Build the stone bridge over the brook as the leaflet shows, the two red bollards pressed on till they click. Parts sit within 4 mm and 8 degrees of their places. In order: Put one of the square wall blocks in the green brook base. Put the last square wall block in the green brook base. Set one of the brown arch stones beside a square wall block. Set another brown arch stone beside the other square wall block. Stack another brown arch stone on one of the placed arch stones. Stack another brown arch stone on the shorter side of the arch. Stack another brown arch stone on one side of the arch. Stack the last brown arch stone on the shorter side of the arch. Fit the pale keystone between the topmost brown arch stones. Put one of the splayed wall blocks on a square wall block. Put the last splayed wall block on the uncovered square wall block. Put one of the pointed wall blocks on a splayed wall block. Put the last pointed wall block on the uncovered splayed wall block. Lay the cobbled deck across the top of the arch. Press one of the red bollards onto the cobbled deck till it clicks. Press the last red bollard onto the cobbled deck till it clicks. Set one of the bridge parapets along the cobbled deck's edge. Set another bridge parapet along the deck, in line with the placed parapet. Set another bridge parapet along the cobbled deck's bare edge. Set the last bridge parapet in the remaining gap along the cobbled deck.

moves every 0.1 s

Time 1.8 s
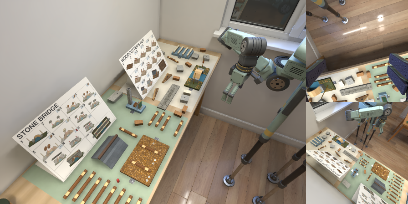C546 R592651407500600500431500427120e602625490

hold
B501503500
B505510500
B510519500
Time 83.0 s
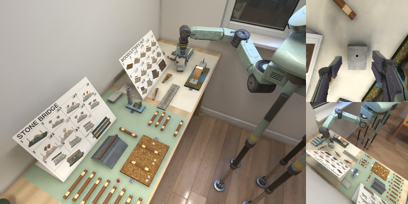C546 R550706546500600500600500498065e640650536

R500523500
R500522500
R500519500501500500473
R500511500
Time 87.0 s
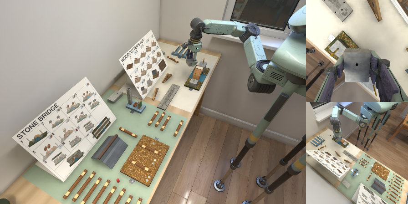C546 R563681517499600500463500593047e650640533

R506495487500480499500
R506494487500480499500
R505495486499481500500
R506496486499481500500e503494498
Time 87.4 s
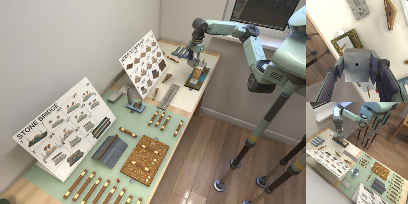C546 R565679511500600499439500579047e650641534

R507497485500481500500e506488496
R508499483500480500500e505492497
R507504482500480500500
R507509483500481500500
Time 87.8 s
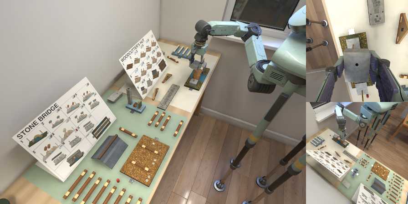C546 R568680504500600500419500558047e652639533

R505514488500484500500
R503516493499487500500
R502512497
hold
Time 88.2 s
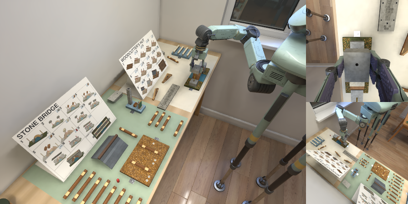C546 R570685501500600499411500545047e652644534

R500500500500500500500
hold
hold
R500503500
R500507500
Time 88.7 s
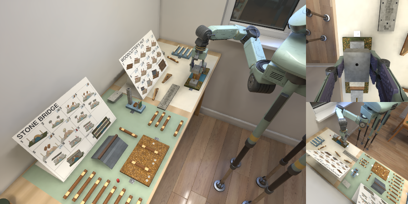C546 R569685501500600499411500545047e652644534

R500510501
R500510501
R500512500
R500517500
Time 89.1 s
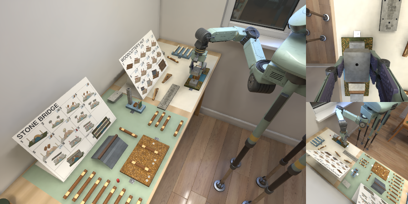C546 R569690501500600499411500545047e652646535

R500527500
R500533500
R500533500
R501527500
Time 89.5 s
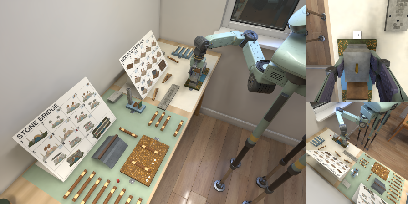C546 R569702502500600499411500545047e652652536

R501515500
R500506500500500500518
hold
hold
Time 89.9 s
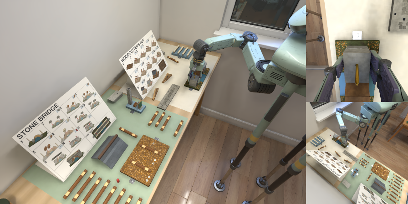C546 R569706501500600499411501545054e653654536

hold
hold
hold
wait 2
R501484501
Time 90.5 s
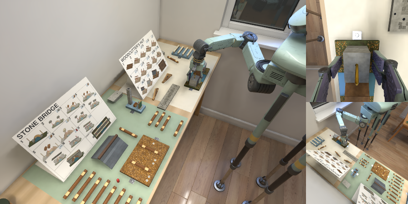C546 R569706501500600499411500545065e653654536

R501468505
R500460518
R496463531e505476494
R486465536e497471493
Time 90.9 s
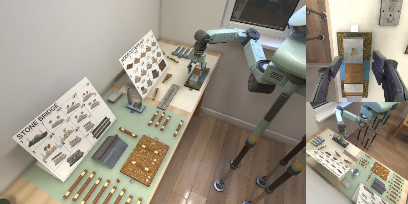C546 R569692508500600499411500545065e654647535

R476466534501500500500e484472493
R467470531e472481495
R464476530e466489496
R466488528
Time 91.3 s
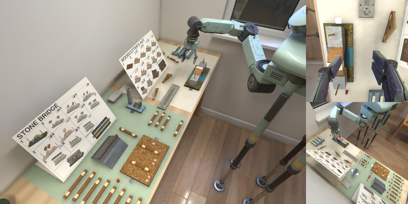C546 R557679522500600499411500545065e645638533

R473499524
R483503515
R494502505
R499501501
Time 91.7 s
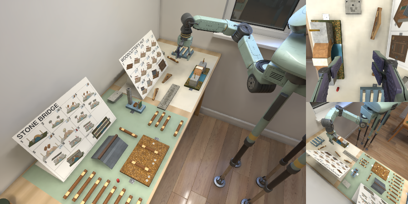C546 R550679528500600499411501545065e637638532

hold
R500501500501500500500 B501499500
B507495500
B519488500
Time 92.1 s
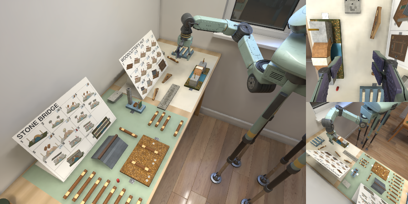C546 R549679529500600501411500545065e637638533

B532479500
B543472500
B548468500
B548468500
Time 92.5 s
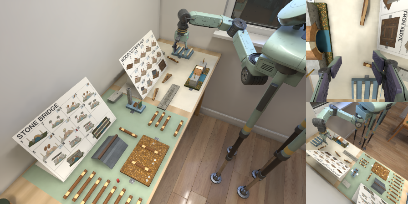C546 R545679548500600500411500545065e633638552

B544470501
B537476501
B524484500
hold
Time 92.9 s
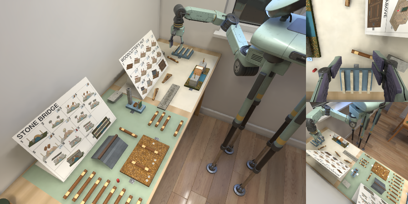C546 R541680566500600500411500545065e629638570

hold
hold
hold
hold
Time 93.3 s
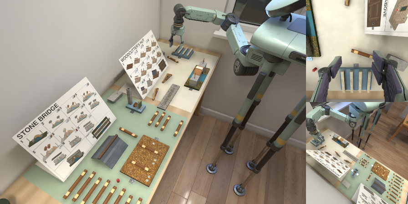C546 R541679566500600500411500545065e629638570

hold
hold
hold
R493497509500494500500
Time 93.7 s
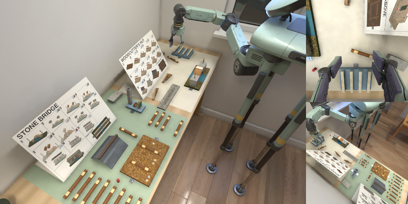C546 R541679566500600500410500545065e629638570

R486495517500488500500
R482501522500484500500
R482508522500482500500
R482512522500481500500
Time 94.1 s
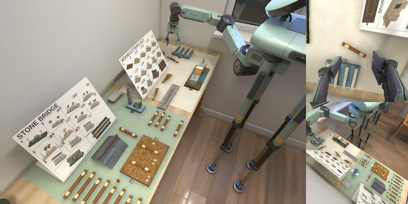C546 R534680575500600500403500522065e622641570

R483513520500480500500
R485513518501480500500
R486513517501481501500
R486512517500481501500
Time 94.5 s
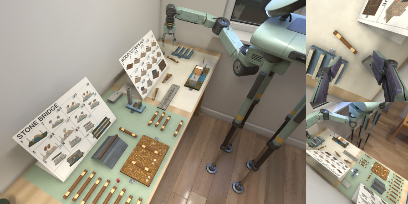C546 R527685583500600500400500495065e615645569

R487513517500481500500
R486513517501480500500
R486513517501481500500
R486513517500481500500
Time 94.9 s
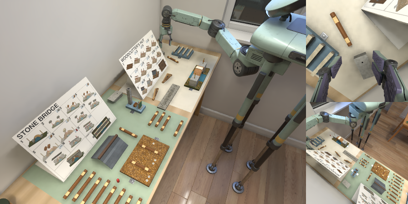C546 R522691590501600499405500468065e608648568

R485514518500480500500
R484515520501480501500
R483516520501481501500
R484519520501483500500
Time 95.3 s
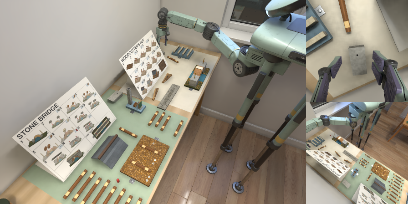C546 R515697598500600499418500443065e598652565

R485519517500486500500
R491512511501492500500
R496505505
R500500501
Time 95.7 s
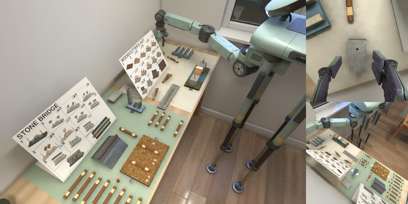C546 R512702602501600500424501435065e591654561

hold
hold
R499508500
R499517500
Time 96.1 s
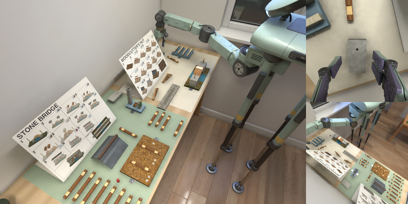C546 R512704602501600500424501435065e591654561

R500524500
R500523500500500501500
R501521500
R500518500500500500473
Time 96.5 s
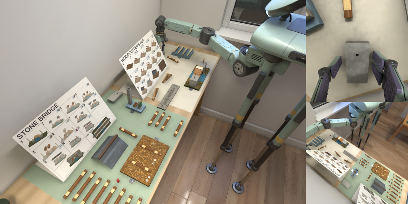C546 R512713602500600500424500435065e593659563

R500512500
R500506500
R500501500
hold
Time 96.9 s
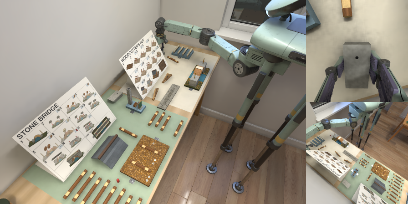C546 R512715602501600500424501435048e593661563

hold
hold
hold
R500483500
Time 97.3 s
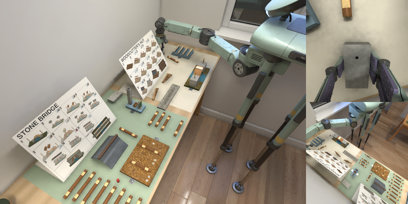C546 R512715602501600500424501435047e593661563

R501467498
R507455488500504501500
R515458476500508500500
R522462467499511500500
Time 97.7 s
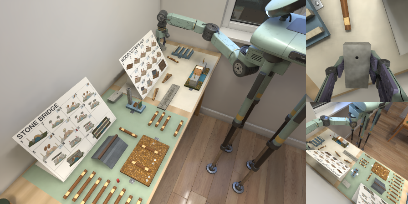C546 R516698595500600501419500441047e598653565

R524468461499513500500
R526475459499515499500
R527479457499516499500
R528482455499517499500
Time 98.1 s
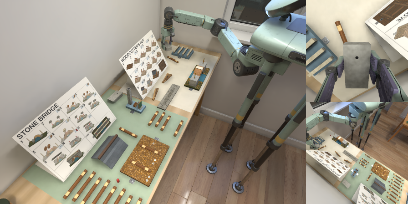C546 R525689581500600501410500456047e613647569

R528485453498518500500
R528487453498518500500
R529489454499519499500
R529491453499519499500
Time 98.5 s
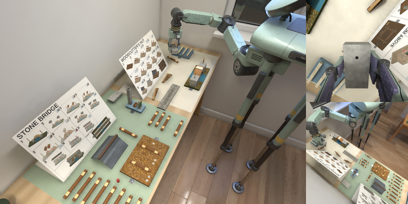C546 R538683559500600501401500484047e624642571

R529493452499519499500
R529495452498519499500
R529495452499519500500
R529497453499519500500
